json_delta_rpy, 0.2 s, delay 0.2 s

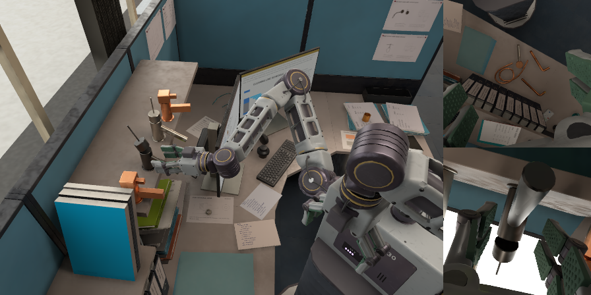R 426 -618 60, 55 -80 -24, 83 56 0, 60. L 351 -28 281, 0 0 -100, 0 100 0, 112. Camera 708 81 837, -43 -56 -71, -79 61 -1

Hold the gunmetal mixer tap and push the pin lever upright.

{"right": {"position": {"x": 9.2, "y": -15.7, "z": -1.9}, "rotation": {"roll": -1.2, "pitch": -0.8, "yaw": 0.1}}}
